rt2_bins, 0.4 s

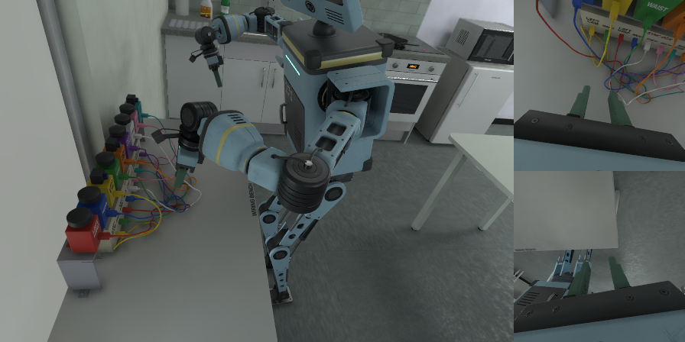R 311 -399 205, -32 28 -90, -6 -96 -28, 34. L 481 274 213, 26 -1 -97, -5 -100 0, 34. Base. Camera 456 965 798, -22 -76 -62, -98 17 13

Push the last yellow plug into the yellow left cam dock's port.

0 128 128 128 128 128 128 176 113 129 133 129 129 128 176 128 128 128
